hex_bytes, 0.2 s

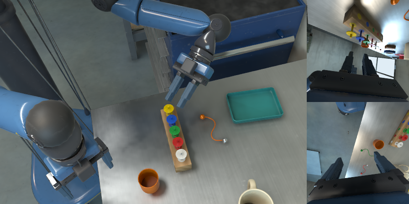R -209 658 274, 0 100 0, 77 0 64, 94. L -15 746 522, -54 51 -66, 77 0 -64, 30. Base. Camera 1728, -8 82 57, 99 10 0

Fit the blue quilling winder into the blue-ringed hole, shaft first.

8008008008008008000007437F96EE800800800AF2800800800
